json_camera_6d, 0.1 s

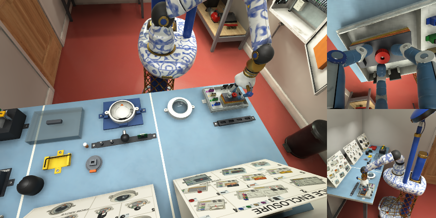R 370 -76 837, -6 54 84, -81 -51 28, 36, tips 0 -25 147, 23 13 147, -23 13 147. Base. Camera 1542, 6 -55 -84
{"arm": {"position": [0.370, -0.076, 0.837], "rotation": [-0.578, 0.668, -0.469, -0.814, -0.510, 0.276], "gripper": 0.036, "thumb": [0.000, -0.025, 0.147], "index": [0.023, 0.013, 0.147], "middle": [-0.023, 0.013, 0.147]}, "base": [0.000, 0.000, 0.000]}

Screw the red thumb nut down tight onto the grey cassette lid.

{"arm": {"position": [0.369, -0.078, 0.834], "rotation": [-0.197, 0.818, -0.541, -0.979, -0.196, 0.059], "gripper": 0.036, "thumb": [0.000, -0.025, 0.147], "index": [0.023, 0.013, 0.147], "middle": [-0.022, 0.013, 0.147]}, "base": [0.000, 0.000, 0.000]}
